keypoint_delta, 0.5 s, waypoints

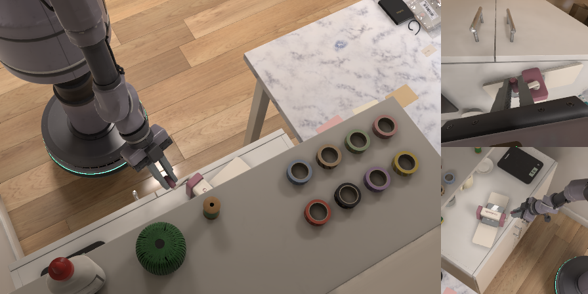R -84 1126 395, 39 83 -39, 71 0 71, 16. Camera 1998, 4 92 40, 100 -4 0

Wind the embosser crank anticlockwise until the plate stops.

R525462524504499503498499497
